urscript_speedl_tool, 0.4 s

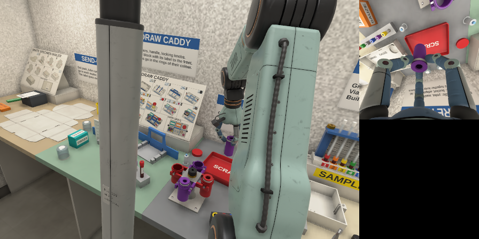R 234 400 665, 17 98 6, -16 -3 99, 29, tips 0 -22 146, 20 11 146, -20 12 146. Base. Camera 1474, 4 44 90, 100 -8 0

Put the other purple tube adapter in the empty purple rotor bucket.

speedl(in_tool([0.226, -0.024, -0.020, 0.01, 0.01, -0.09]), a=5)
rq_move(229)
set_thumb([0.000, 0.000, 0.000])
set_index([0.000, 0.000, 0.000])
set_middle([0.000, 0.000, 0.000])
set_base([0.000, 0.000, 0.000])
